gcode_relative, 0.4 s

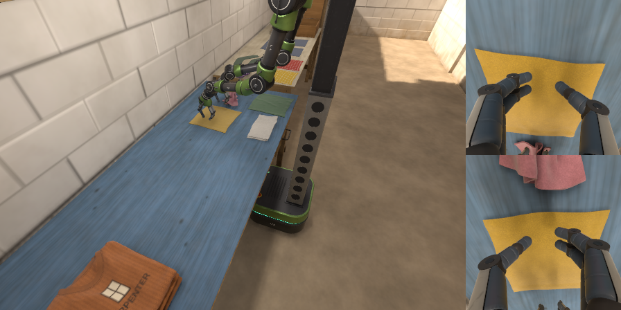R 542 -112 877, 0 0 -100, -100 5 0, 36, tips 0 -27 146, 12 26 146, -12 26 147. L 551 110 876, -1 0 -100, 100 -4 -1, 37, tips 0 28 145, 12 -26 147, -12 -26 147. Base. Camera -131 1281 1725, 29 -69 -67, -93 -38 -2

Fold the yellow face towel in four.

T1 G91 G1 X-1.4 Y0.7 Z-16.9 A0.3 B-0.4 C0.0 S36.0
T2 G91 G1 X-1.0 Y-0.2 Z-15.0 A0.0 B0.0 C0.0 S36.7
